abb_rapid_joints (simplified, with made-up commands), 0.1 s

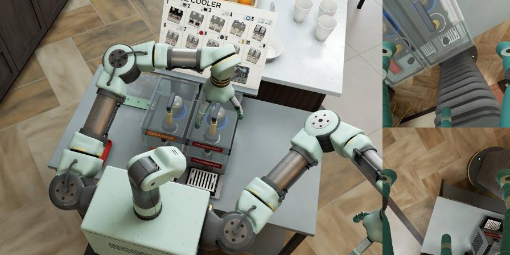R joints 104 25 55 114 17 127 -91, 111 -566 506, -15 -4 -99, 21 97 -7, 142, tips 0 -82 147, 71 41 147, -71 41 147. L joints 114 0 -88 81 -106 117 -47, 444 -88 483, 0 0 -100, 0 -100 0, 142, tips 0 82 147, 71 -41 147, -71 -41 147. Torso joints 473. Base. Camera -300 -156 1512, 54 10 -84, 25 -97 4
T_ROB_R: MoveAbsJ [104.5,25.3,54.5,114.2,17.3,126.6,-91.0], v10, fine, tool0;
T_ROB_R: g_MoveTo 142.1;
T_ROB_R: Set_thumb [0.0,-81.8,146.7];
T_ROB_R: Set_index [70.7,40.8,146.7];
T_ROB_R: Set_middle [-70.7,40.8,146.7];
T_ROB_L: MoveAbsJ [113.7,-0.4,-88.4,80.5,-106.0,116.7,-46.8], v10, fine, tool0;
T_ROB_L: g_MoveTo 142.1;
T_ROB_L: Set_thumb [0.0,82.0,146.6];
T_ROB_L: Set_index [71.1,-41.0,146.5];
T_ROB_L: Set_middle [-71.1,-41.0,146.5];
Set_torso [472.9];
Set_base [0.0,0.0,0.0];

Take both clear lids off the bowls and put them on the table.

T_ROB_R: MoveAbsJ [106.5,26.2,42.4,114.4,6.5,128.5,-87.9], v500, fine, tool0;
T_ROB_L: MoveAbsJ [113.6,-0.4,-88.4,80.6,-106.1,116.7,-46.8], v10, fine, tool0;
Set_base [0.1,0.1,0.0];
